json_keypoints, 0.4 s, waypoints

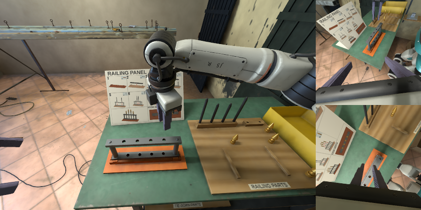R 462 -27 199, 13 -7 -99, -92 -38 -10, 32. L 303 351 231, 43 -56 -71, -80 -61 0, 128. Base. Camera 156 -1 524, 78 -1 -63, -1 -100 0
{"right": {"points": [445.9, -18.6, 317.9, 485.5, -17.0, 201.7, 438.0, -36.9, 196.8]}, "left": {"points": [251.6, 418.5, 316.1, 243.7, 306.4, 231.0, 361.5, 395.9, 230.8]}, "base": [0.0, 0.0, 0.000]}

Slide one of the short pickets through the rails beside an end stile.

{"right": {"points": [455.7, -102.4, 343.0, 508.4, -95.4, 232.4, 473.3, -132.7, 225.4]}, "left": {"points": [251.9, 418.3, 316.2, 244.0, 306.3, 231.0, 361.8, 395.9, 230.8]}}
